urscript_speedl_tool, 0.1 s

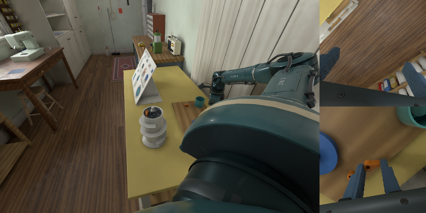R 298 485 587, 1 100 1, 39 -1 92, 27. L -342 1 96, 0 100 0, -64 0 -77, 110. Base. Head -50 38. Camera 1345, 0 62 79, 100 0 0

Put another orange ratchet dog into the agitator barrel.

speedl(in_tool([0.000, -0.001, -0.003, 0.00, 0.00, 0.00]), a=5) # right
rq_move(202) # right
speedl(in_tool([0.000, 0.000, 0.000, 0.00, 0.00, 0.00]), a=5) # left
rq_move(0) # left
set_base([0.000, 0.000, 0.00])
set_head([0.00, 0.00])
